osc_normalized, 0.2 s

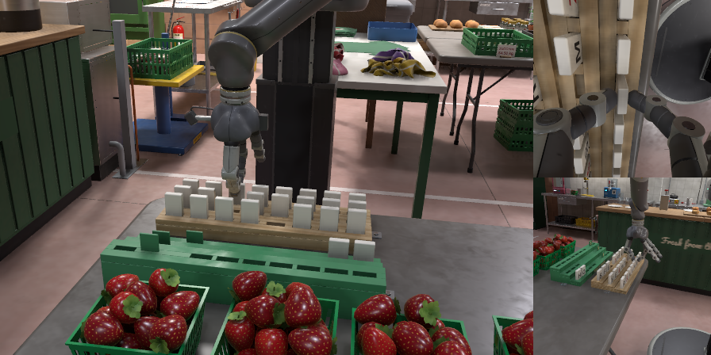R 438 -44 66, -5 -1 -100, -100 -4 5, 9, tips 0 -17 176, 30 124 157, 0 15 179, -30 120 161. Base. Camera 1423 217 500, -91 -18 -38, -20 98 2

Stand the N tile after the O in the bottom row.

[0.000, 0.000, 0.000, 0.000, 0.000, 0.000, 0.89, 0.000, -0.010, -0.003, 0.000, 0.000, 0.000, 0.000, 0.006, -0.002, 0.000, -0.008, 0.010, 0.000, 0.000, 0.000]
